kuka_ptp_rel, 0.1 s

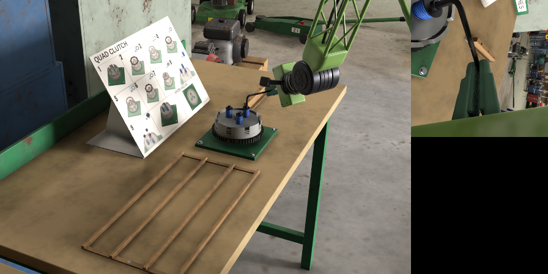R joints 8 37 121 -5 -37 -89, 927 -102 122, 85 -6 -52, 52 -1 85, 4. Torso joints 578. Base. Camera -247 809 765, 76 -45 -47, -51 -86 1

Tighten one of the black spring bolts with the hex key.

PTP_REL {A1 0.00, A2 -0.02, A3 0.00, A4 0.02, A5 0.07, A6 0.26}
GRIP(0.0)
